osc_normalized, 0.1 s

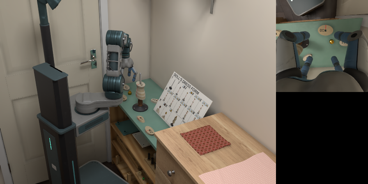R 462 77 176, -1 -1 -100, 93 37 -1, 98, tips 0 -59 157, 59 0 157, 0 58 157, -59 0 158. Base. Camera -1000 -1467 1300, 62 60 -50, 70 -71 0

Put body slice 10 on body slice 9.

[-0.015, 0.085, -0.128, -0.003, 0.000, -0.020, -0.23, 0.000, 0.000, 0.000, 0.000, 0.000, 0.000, 0.000, 0.000, 0.000, 0.000, 0.000, 0.000, 0.000, 0.000, 0.000]
